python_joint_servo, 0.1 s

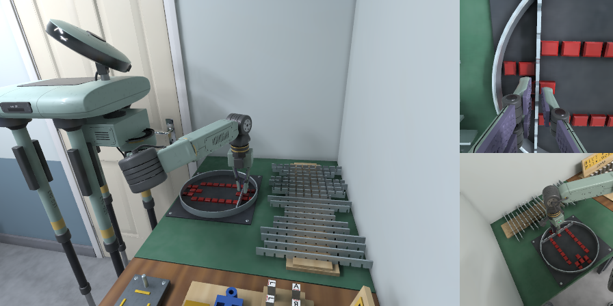R joints 59 108 -77 124 -68 91 -25, 603 43 926, 0 0 -100, -100 -4 0, 12. Torso joints 617. Base. Camera 801 -771 1444, -26 87 -41, 97 25 -7
arm.servo_j([1.036, 1.883, -1.337, 2.160, -1.187, 1.580, -0.444])
arm.gripper.move(0.012)
torso.move(0.617)
base.move(0.000, 0.000, 0.000)

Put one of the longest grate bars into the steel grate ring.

arm.servo_j([0.970, 1.891, -1.298, 2.092, -1.159, 1.633, -0.596])
